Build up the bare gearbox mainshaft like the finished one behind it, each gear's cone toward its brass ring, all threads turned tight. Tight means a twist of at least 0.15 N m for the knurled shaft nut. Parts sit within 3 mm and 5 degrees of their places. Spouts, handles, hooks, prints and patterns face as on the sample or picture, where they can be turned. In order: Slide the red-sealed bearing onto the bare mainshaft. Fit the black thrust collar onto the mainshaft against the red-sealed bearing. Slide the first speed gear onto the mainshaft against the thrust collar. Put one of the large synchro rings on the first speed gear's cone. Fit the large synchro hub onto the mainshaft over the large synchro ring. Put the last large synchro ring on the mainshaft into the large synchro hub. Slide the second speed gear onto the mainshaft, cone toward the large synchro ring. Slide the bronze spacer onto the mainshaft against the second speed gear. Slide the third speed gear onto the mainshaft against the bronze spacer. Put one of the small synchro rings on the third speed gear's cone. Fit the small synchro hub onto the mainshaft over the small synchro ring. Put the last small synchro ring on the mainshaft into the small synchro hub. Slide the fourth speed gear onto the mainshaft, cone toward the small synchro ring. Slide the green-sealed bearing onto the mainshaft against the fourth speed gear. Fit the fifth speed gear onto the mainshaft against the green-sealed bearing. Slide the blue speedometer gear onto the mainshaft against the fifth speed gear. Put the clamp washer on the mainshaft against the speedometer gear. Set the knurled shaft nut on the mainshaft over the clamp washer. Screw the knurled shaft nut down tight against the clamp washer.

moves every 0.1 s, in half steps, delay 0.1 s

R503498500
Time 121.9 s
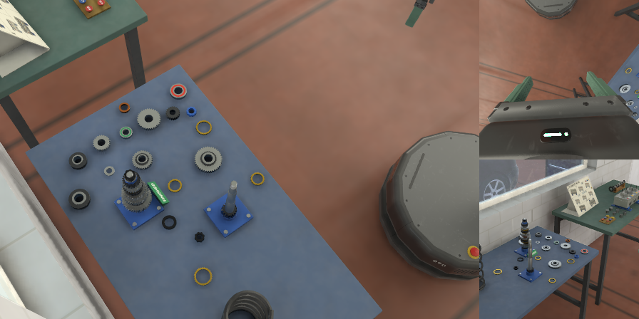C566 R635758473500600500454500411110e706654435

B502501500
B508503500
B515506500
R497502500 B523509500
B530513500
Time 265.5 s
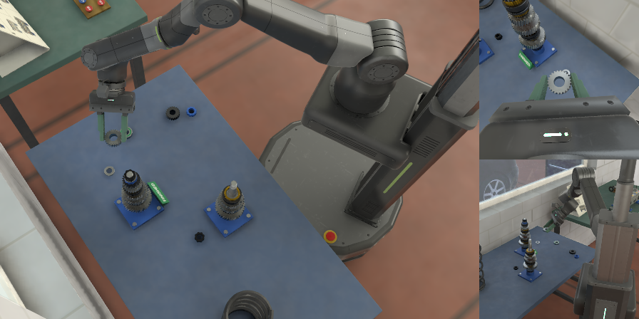C566 R444823404498571429400499502047e508715437

R581446457498494499500
R582446456500494500500
R584446457500494500500
R581446457500494500500
R581446457498494499500
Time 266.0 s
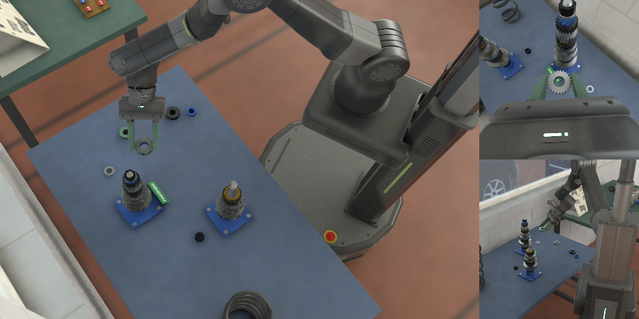C566 R469807391502571430400499496047e524690428

R581446457498494499500
R584446457500494500500
R582446456500494500500
R581448457498494499500
R582448459498494499500
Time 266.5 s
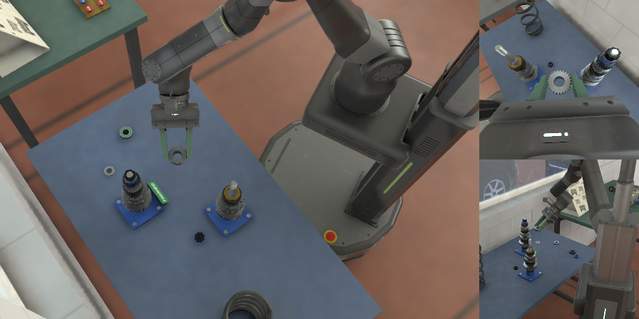C566 R491793378506571430400500491047e541674423

R584452457500494500500
R586462454
R589474454500496500500
R580488459
R566498466
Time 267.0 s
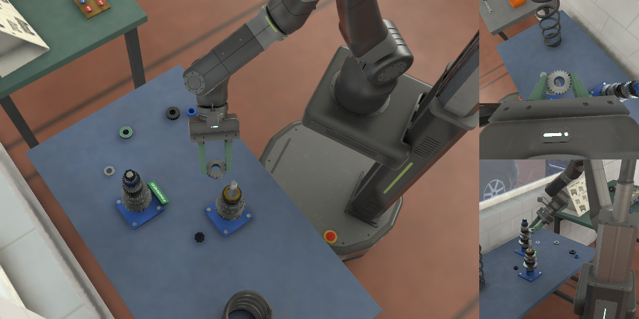C566 R512785367509571430401500487047e556665419

R546502478
R528500487
R512500494
R506498499
hold
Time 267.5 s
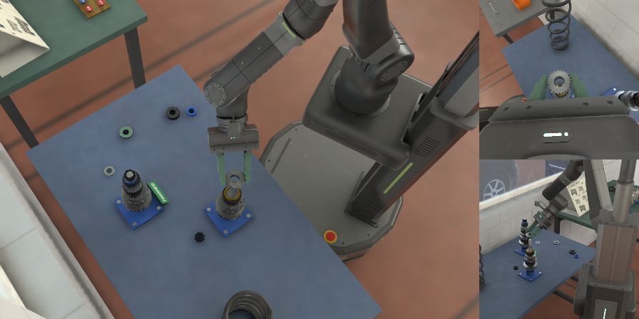C566 R521786362509571430401500487047e562662416

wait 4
R499498502
hold
hold
hold
R502510501
R502522501
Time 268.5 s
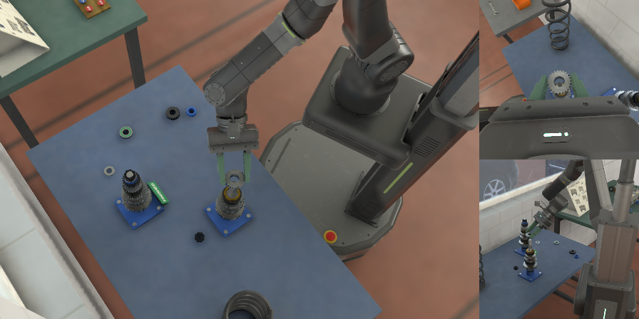C566 R521786362509571430401500487047e561663416

R502542501
R502556501
R502556501
R502544504
R502532504
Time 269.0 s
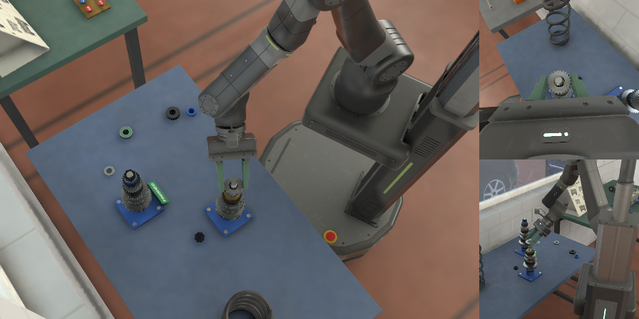C566 R521798362509571430401500487047e551669412

R503522503
R502516501
R500512503
R500510503
R502506504
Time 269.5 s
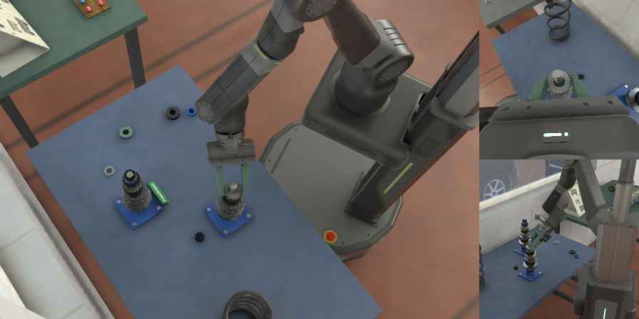C566 R521805362509571430401500487047e546674410

R502504504
R500504503
R500504503
hold
hold
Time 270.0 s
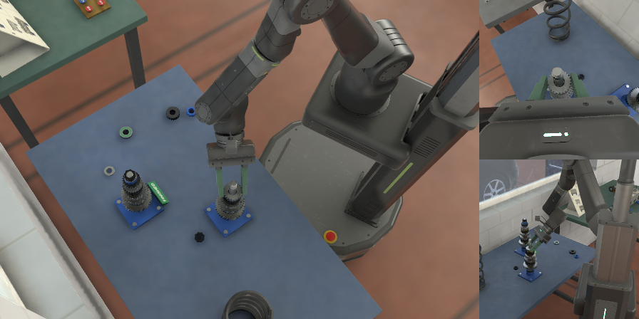C566 R521806362509570429401500487047e544675410

R500502503503500500512
R502498504
R499494514
R497484529500500500500
R493474551
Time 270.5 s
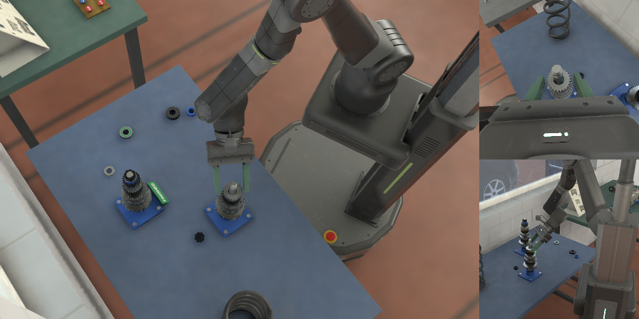C566 R521805364509571430401500487059e544674411

R482470570500500500489
R458482574
R436500569
R421516562
R416524556
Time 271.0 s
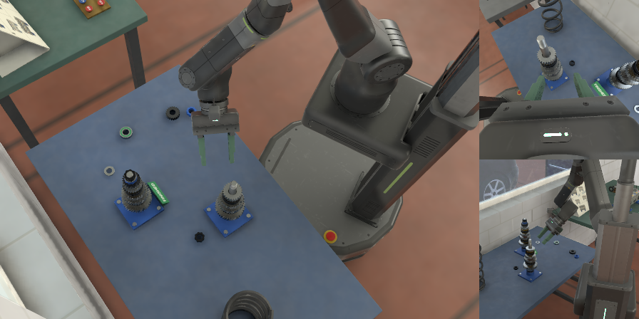C566 R509802382510570430401500487050e542673422

R416526553
R418524554
R416524556
R416526556
R416526553
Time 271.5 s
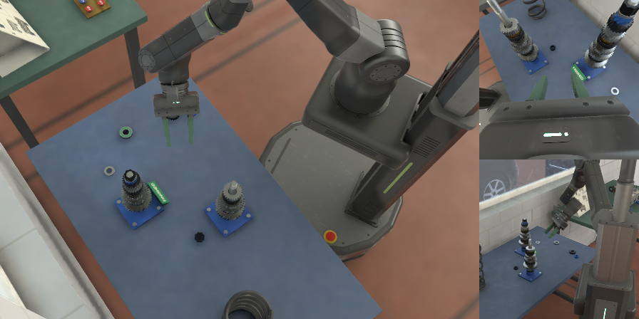C566 R485809398510570430401501487048e528685431

R416524553
R418524554
R418524554
R418526554
R420532551
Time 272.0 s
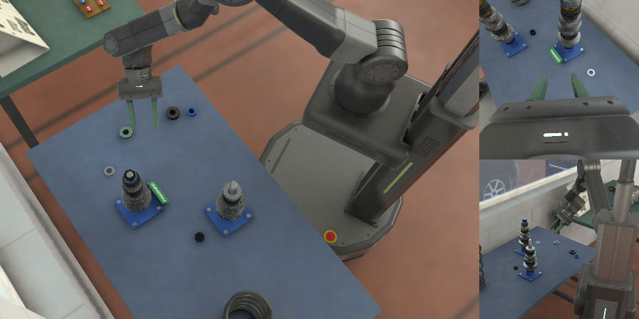C566 R459817414510571430401501487048e513705442

R431552544
R445570536
R470576522
R489570507
R499550502
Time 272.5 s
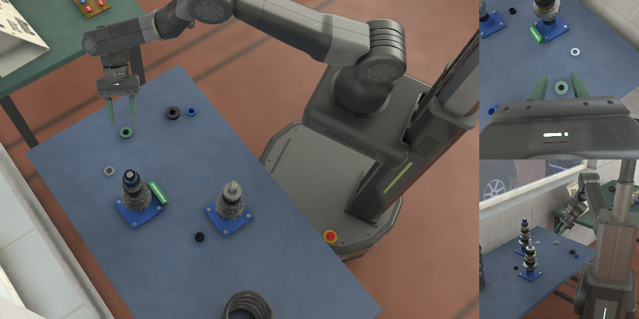C566 R446834422510571430401501487048e505724446

R502530501
R502512501
hold
R503498500
hold
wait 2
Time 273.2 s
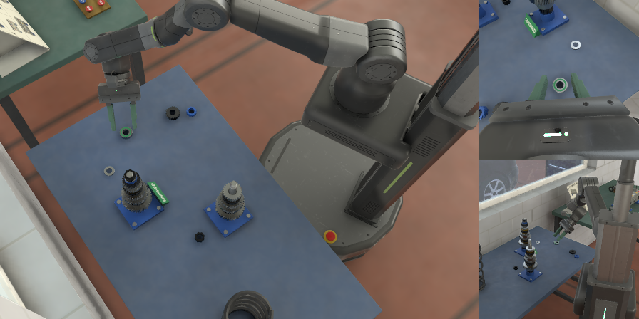C566 R446840422509571430401500487048e503730447

hold
hold
R503496500
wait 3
R502510501
R502522501
R503530500
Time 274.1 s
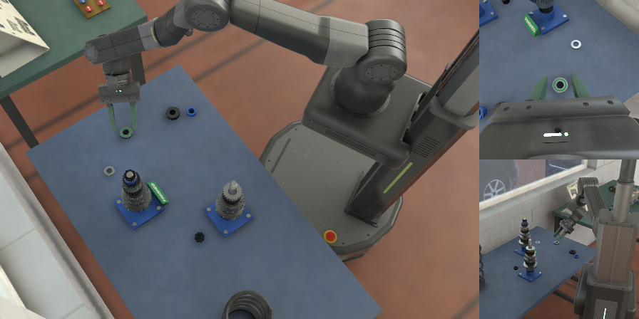C566 R446842422509571430401500487048e503732447

R503530500
R503522500
R502512501
R502504501
hold
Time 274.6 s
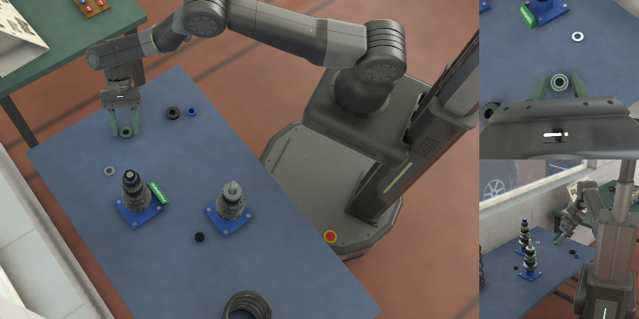C566 R446848422509571430401500487048e502736447

R503498500500500500473
hold
hold
R502498501
hold
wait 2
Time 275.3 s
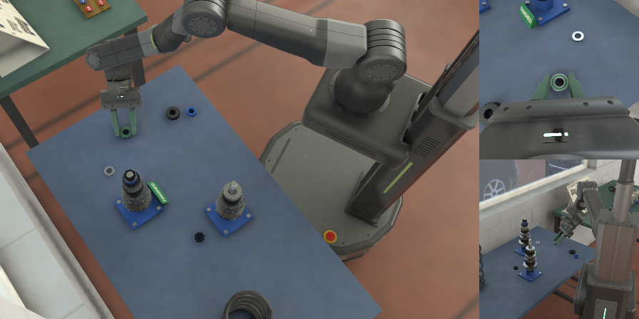C566 R446848422509571430401500487036e502736447

hold
R502486501
R503470500
R507446495
R513426490
R530418478
R546422465
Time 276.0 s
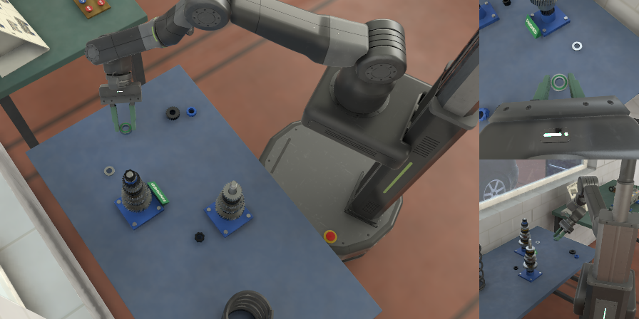C566 R448835420509571430401500487036e506722445

R559434455
R566442450
R567446449
R567446449
R568446447
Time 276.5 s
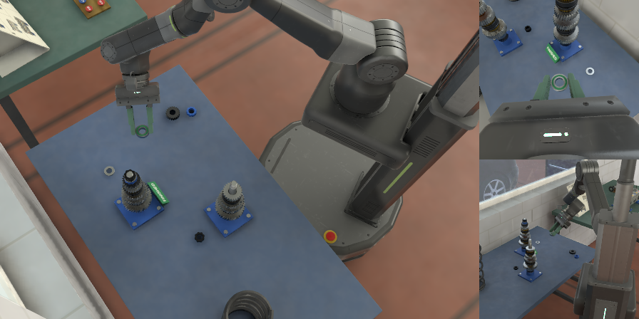C566 R463820409509571430401500487036e514703438

R568446447
R567446449
R567446449
R568446447
R568446447
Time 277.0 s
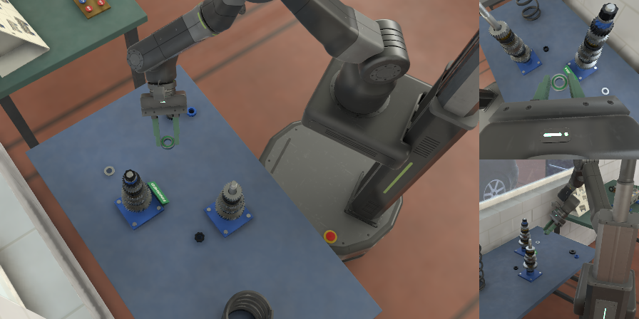C566 R482805394509571430401500487036e528685430

R569446450
R569446450
R568448447
R570452446
R572462445
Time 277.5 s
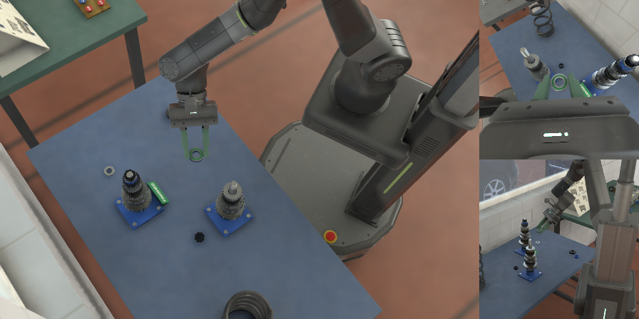C566 R500791379509571430401500487036e546670423

R574474444
R566488450
R554498459
R538502472
R524502486
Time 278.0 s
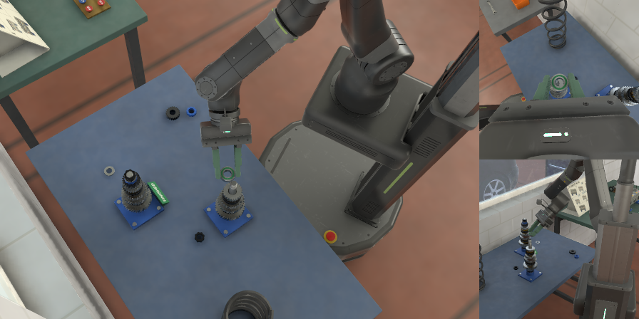C566 R518786364509571430401500487036e560663417

R511500496
hold
R502498501
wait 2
R500512500
R501526498
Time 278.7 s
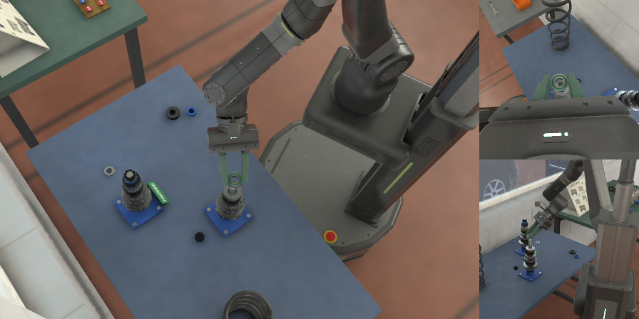C566 R521786362509571430401500487036e561663416

R501534498
R502534501
R500534503
R502534501
R501532498
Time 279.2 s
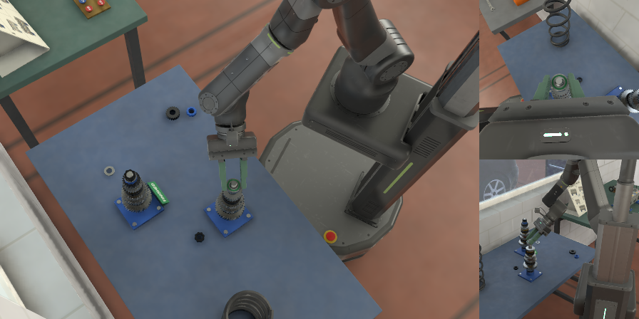C566 R521796362510571430401500487036e553668413

R503528497
R503520497
R503518497
R503518497
R503518497
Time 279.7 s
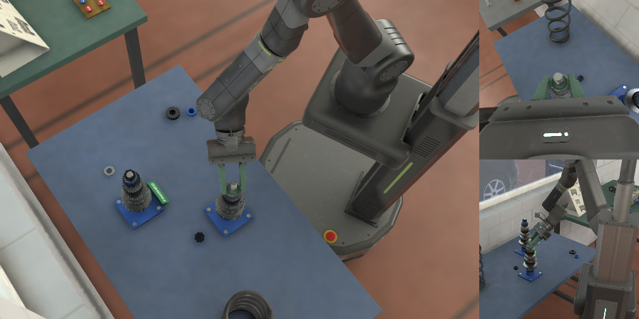C566 R521802362509571430401500487036e548672411

R503518497
R503520497
hold
hold
R503510497
R503502497503500500512
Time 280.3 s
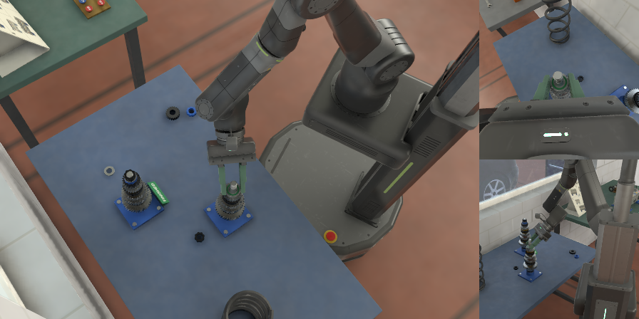C566 R521802362509570429401500487036e546673411

R503500497
hold
hold
R503498497
hold
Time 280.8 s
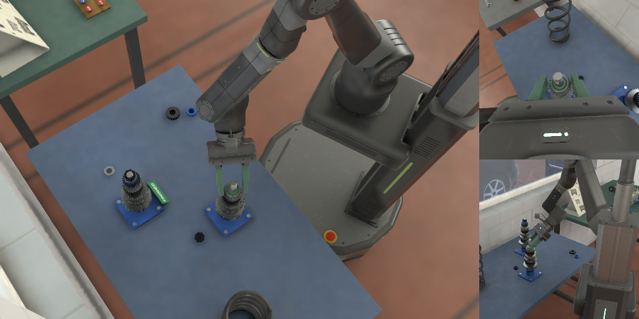C566 R521803361509570430401500487048e547673411

hold
R501494511
R498486524
R494476546
R487472567500502500507
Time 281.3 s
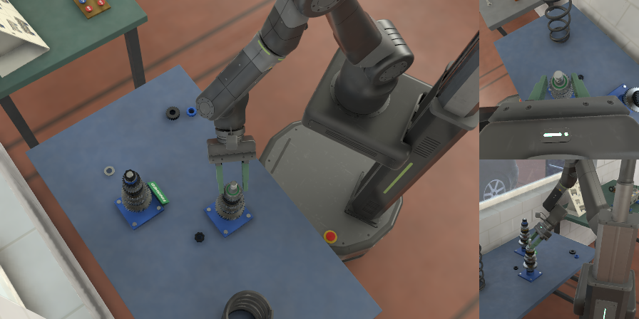C566 R521801364509571430401500487048e548671412

R477482579500508500500
R465498585502512501500
R458516584502514501500
R452528582500518500500
R450532581500518500500
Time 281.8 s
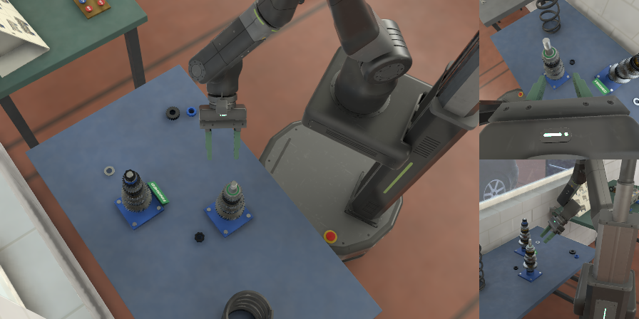C566 R513799385503571430400500495055e546670426

R450532581500518500500
R451530579500520500500
R451530579500520500500
R451530579502518501500
R450532581502518501500
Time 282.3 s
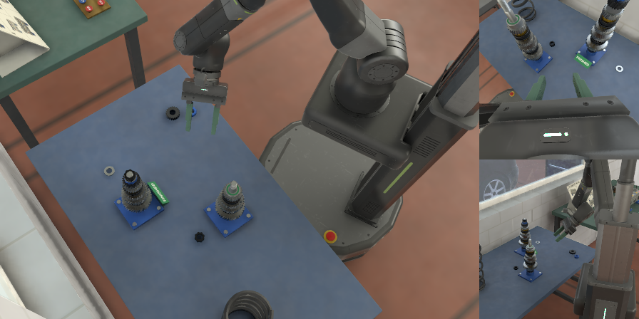C566 R499808407491570430401501513055e535678440

R450532581502520501500
R451532579500520500500
R453534578500518500500
R457542573502516501500
R465560559502514501500
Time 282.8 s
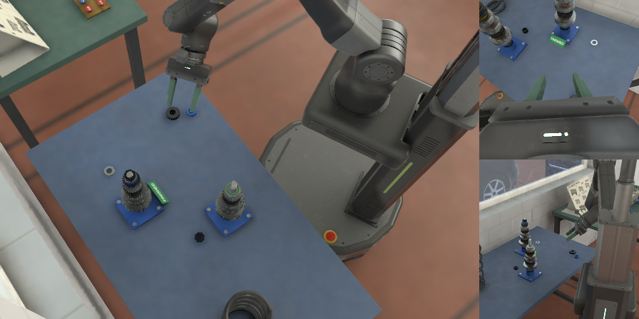C566 R485817429479571432405501531055e527687455

R473574543500512500500
R486574524
R497564507502502501500
R502544501
R502526501
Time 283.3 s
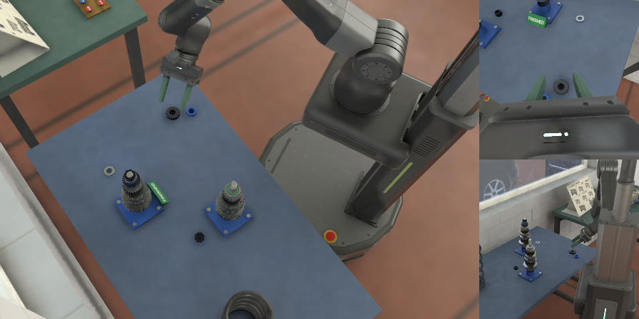C566 R478836439473571434408500538055e518704464

hold
R501502498
hold
hold
hold
R502510501
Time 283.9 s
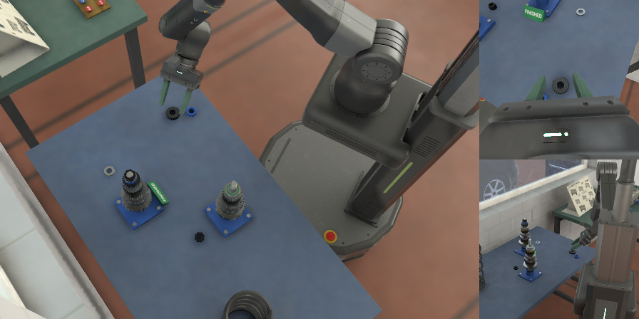C566 R478840439473571435408500538055e516707464

R502522501
R503530500
R501532498
R500524500
R502514501
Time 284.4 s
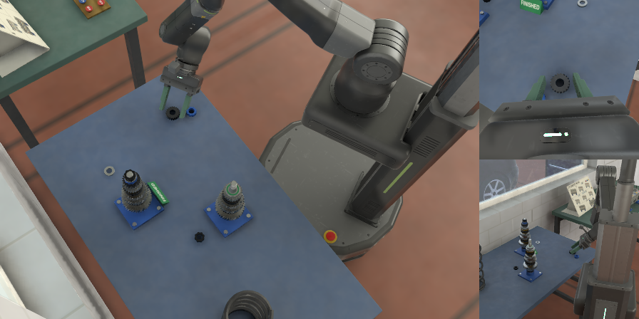C566 R478847439473571435408500538055e513714466

hold
hold
R501500498500500500472
hold
hold
R502498501
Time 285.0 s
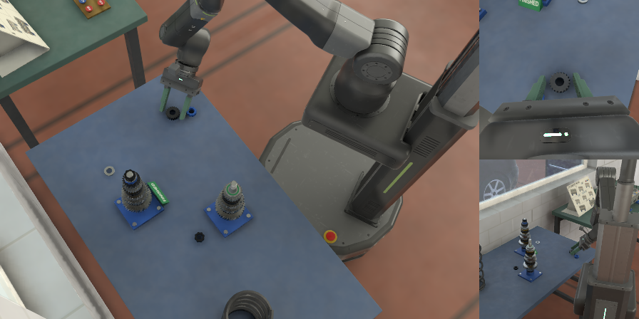C566 R478848439473571435408500538049e513714466

hold
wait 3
R503486500
R501468498
R505444494500498500500
R510424485500496500500
